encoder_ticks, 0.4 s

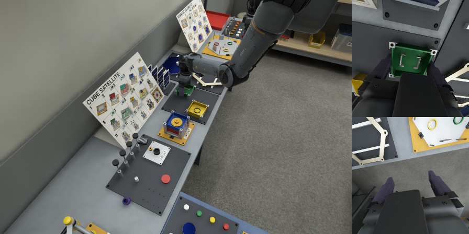R joints -17 102 -45 129 -30 -23 112, 170 -440 215, 0 0 -100, 0 -100 0, 94. L joints 10 -8 -35 60 3 -73 33, 395 -12 23, 0 0 -100, 0 -100 0, 92. Torso joints 707. Base. Camera 48 858 862, 28 -59 -76, -90 -43 0
1857,3209,1537,3512,1710,1790,3322,94,2158,1957,1653,2731,2081,1223,2421,92,707,0,0,2048

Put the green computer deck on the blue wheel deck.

1857,3209,1537,3512,1710,1791,3322,94,2159,1956,1654,2722,2080,1231,2421,52,707,0,0,2048
